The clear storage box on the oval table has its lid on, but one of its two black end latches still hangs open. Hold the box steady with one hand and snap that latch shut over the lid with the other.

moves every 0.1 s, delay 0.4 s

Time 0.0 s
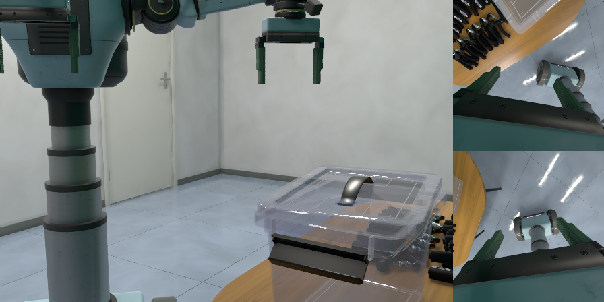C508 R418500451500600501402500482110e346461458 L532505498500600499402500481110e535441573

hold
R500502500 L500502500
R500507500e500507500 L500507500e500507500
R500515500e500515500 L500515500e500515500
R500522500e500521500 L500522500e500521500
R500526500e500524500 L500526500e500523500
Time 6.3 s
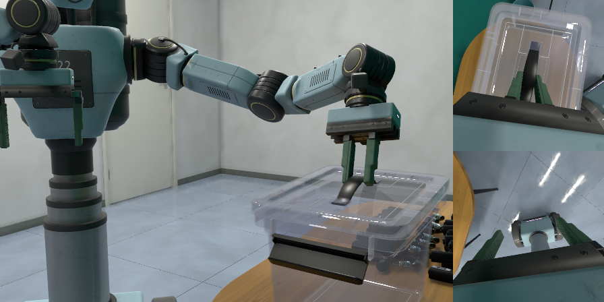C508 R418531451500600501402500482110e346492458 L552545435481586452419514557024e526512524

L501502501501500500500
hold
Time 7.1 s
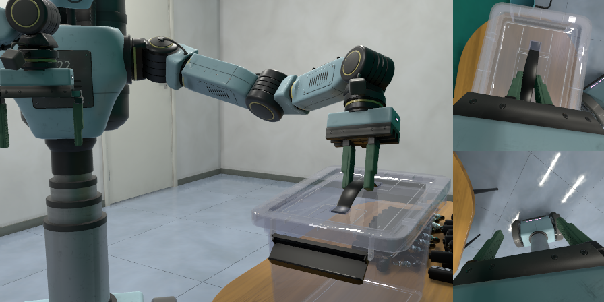C508 R418531451500600501402500482110e346492458 L552547435483588456420514559024e525512524

L492501508501512500500
L492501508501512500500
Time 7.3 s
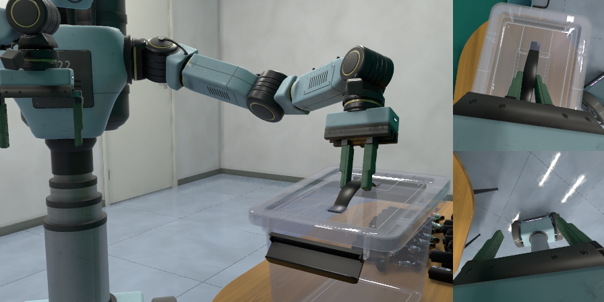C508 R418531451500600501402500482110e346492458 L551547436482588456422514561024e525513524

L492501508501511500500
L494501507500509500500
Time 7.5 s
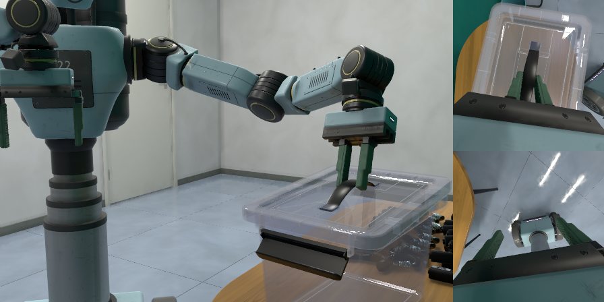C508 R418531451500600501402500482110e346492458 L549547438478588458428514568024e526513525

L495501506500508500500
hold
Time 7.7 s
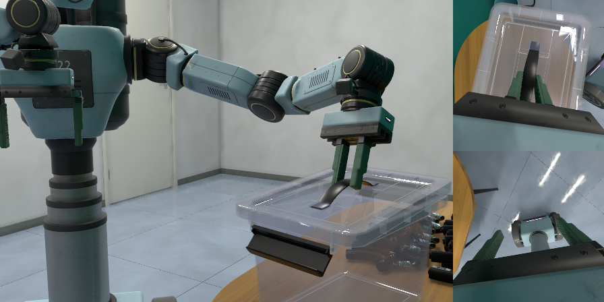C508 R418531451500600501402500482110e346492458 L547547439474588461436514575024e526513525

L498501501
hold
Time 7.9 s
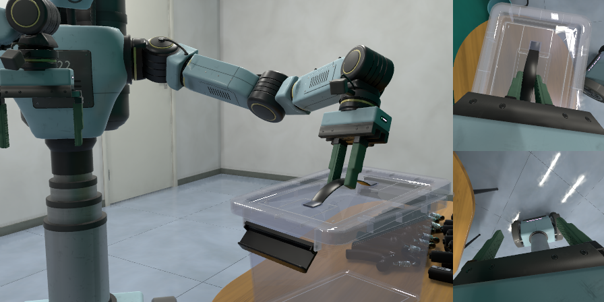C508 R418531451500600501402500482110e346492458 L546547441472588462440514579024e526513526

hold
L500501500501501500512
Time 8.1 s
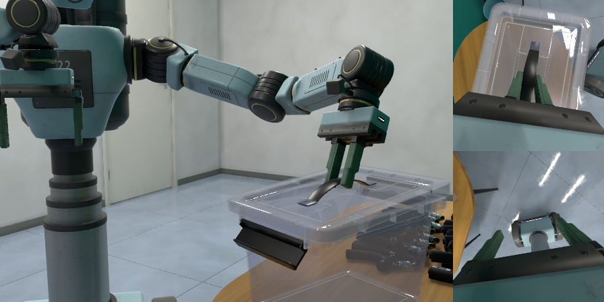C508 R418531451500600501402500482110e346492458 L545547442470588464444514582024e526513526

hold
hold
hold
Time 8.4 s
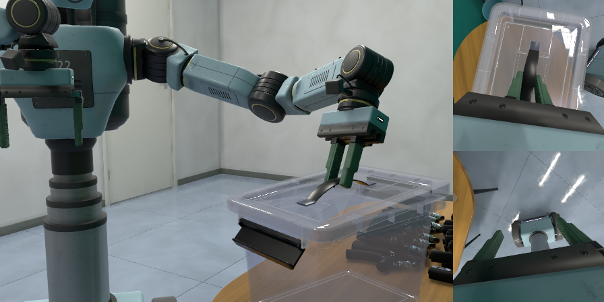C508 R418531451500600501402500482110e346492458 L545547442470588464444514582024e526513526

R502500500500501499500 L500497500499500500517
R513499497499503491500e496495499 L501488501498499500500
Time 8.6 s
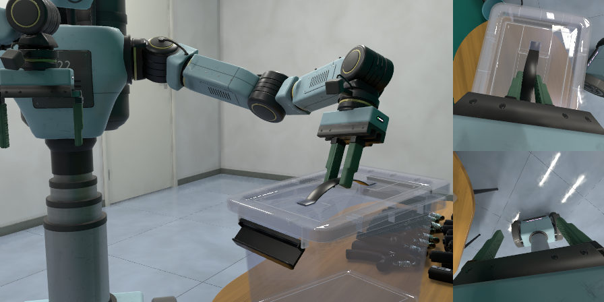C508 R418531451500600501402500482110e346492458 L545547442470588464444514582024e526513526

R525498494497506483500e492497499 L505477503496499500505e506494508
R530497493496507480500 L511474507491499500500e510493520
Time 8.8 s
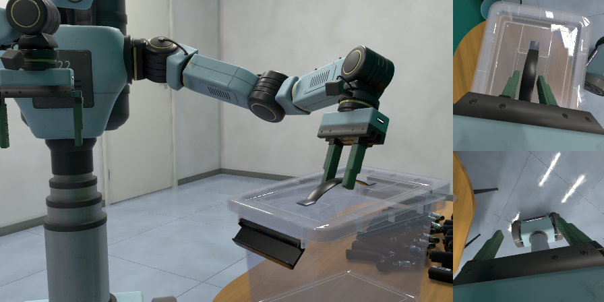C508 R418531451500600501402500482110e346492458 L545547442469589465445514582036e526513526

R532497493497508479500 L518475511485498500500
R534498493497508479500 L522482515480497499500
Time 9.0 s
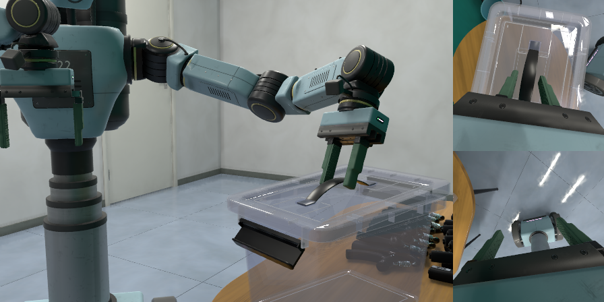C508 R418531451500600501402500482110e346493458 L545547442469588464445514582050e526513526

R535497492496508479500 L525481516477497498500
R536497493496508479500 L526479516477498497500
